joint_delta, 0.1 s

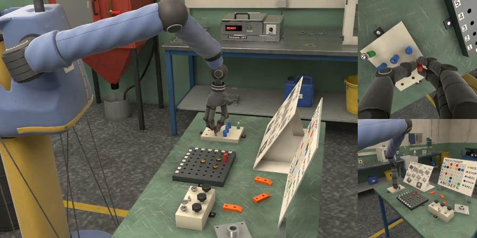R joints 107 -3 -127 88 -57 22 -44, 743 139 61, -6 -7 -100, -72 -69 9, 0, tips 0 -12 176, 15 10 178, -15 11 178. Torso joints 750. Base. Camera 871 -1678 945, -15 90 -42, 99 14 -6

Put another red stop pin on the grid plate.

R513520512513488507525499t500503499i500499500m500498499 B500500500
